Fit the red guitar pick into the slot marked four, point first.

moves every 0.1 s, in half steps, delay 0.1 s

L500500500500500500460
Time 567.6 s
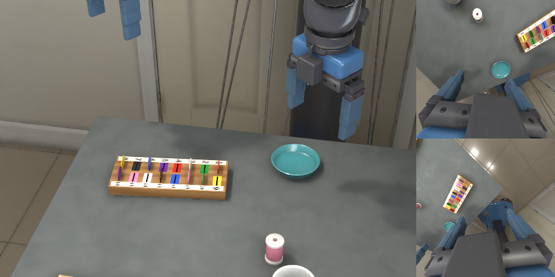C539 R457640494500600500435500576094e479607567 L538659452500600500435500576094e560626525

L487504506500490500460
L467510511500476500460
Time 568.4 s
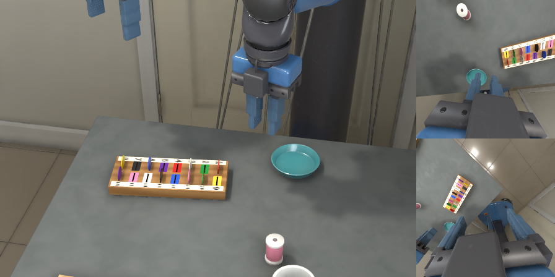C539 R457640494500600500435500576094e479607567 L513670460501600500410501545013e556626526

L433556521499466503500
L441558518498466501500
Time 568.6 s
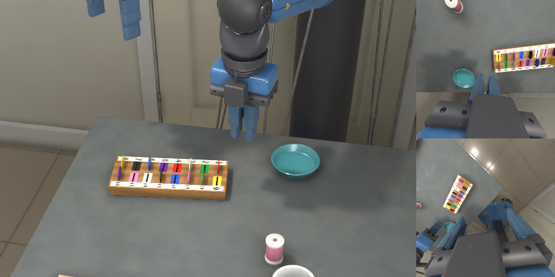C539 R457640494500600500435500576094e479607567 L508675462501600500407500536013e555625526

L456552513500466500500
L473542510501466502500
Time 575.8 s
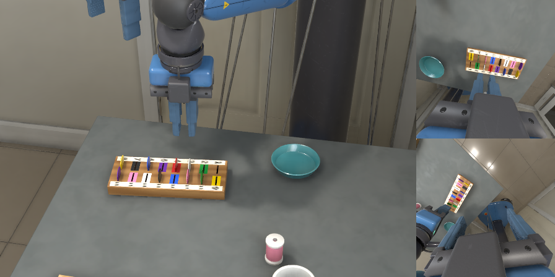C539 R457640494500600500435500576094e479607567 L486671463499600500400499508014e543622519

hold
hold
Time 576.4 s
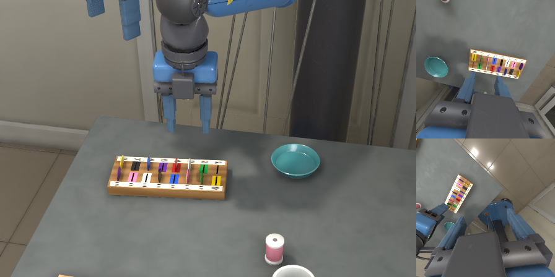C539 R457640494500600500435500576094e479607567 L487670462500600500400500508045e544622518

hold
hold
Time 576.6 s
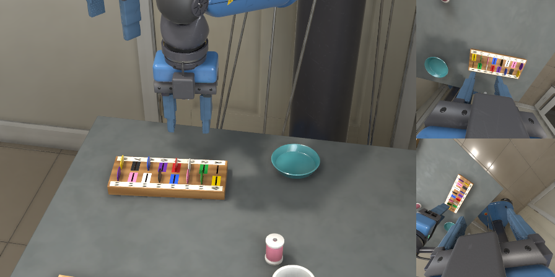C539 R457640494500600500435500576094e479607567 L487670462500600500400500508045e544622518

hold
hold
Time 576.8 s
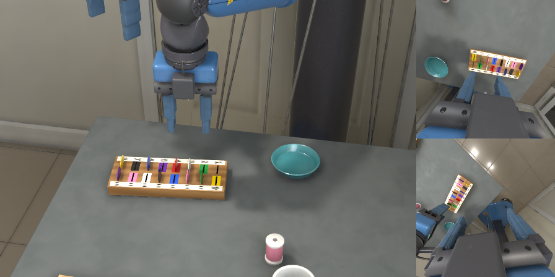C539 R457640494500600500435500576094e479607567 L487670462500600500400500508045e544622518

hold
hold
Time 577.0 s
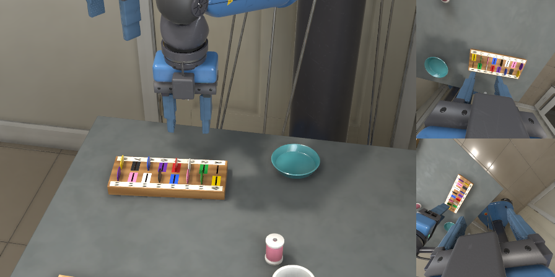C539 R457640494500600500435500576094e479607567 L487670462500600500400500508045e544622518

done
